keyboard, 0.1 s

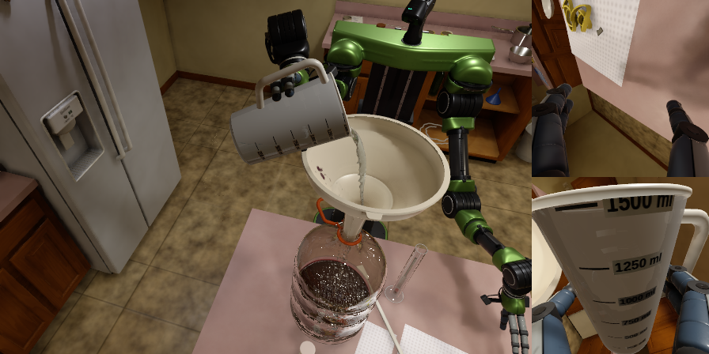R 51 377 503, -10 -3 -99, -36 -93 7, 97, tips 0 -58 145, 12 57 147, -12 55 147. L 755 1106 382, 3 74 -67, 31 63 71, 126, tips 0 75 145, 12 -74 147, -12 -74 147. Camera 2114, 0 72 69, 100 0 0

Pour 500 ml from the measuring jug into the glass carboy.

R> d1 r1 j1 x15
